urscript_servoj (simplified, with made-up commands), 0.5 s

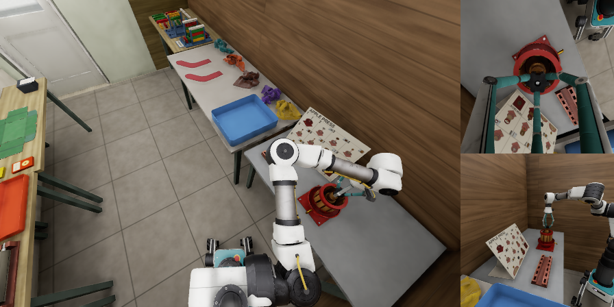R joints 113 -6 87 119 72 85 10, 365 -569 236, 0 -1 -100, 54 84 -1, 33, tips 0 -22 198, 21 12 199, -20 11 199. Torso joints 294. Base. Camera 118 -14 1048, 52 -1 -85, -3 -100 -1
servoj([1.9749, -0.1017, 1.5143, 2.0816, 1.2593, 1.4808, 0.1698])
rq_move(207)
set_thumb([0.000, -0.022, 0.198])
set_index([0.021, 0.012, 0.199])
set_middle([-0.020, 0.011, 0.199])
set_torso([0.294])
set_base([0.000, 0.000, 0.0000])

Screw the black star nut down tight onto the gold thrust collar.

servoj([1.8608, -0.1066, 1.4332, 2.0958, 1.3217, 1.5953, 1.3211])
rq_move(228)
set_thumb([0.000, 0.010, 0.186])
set_index([-0.021, -0.005, 0.179])
set_middle([0.017, -0.016, 0.179])
set_torso([0.296])
set_base([0.000, 0.000, -0.0003])
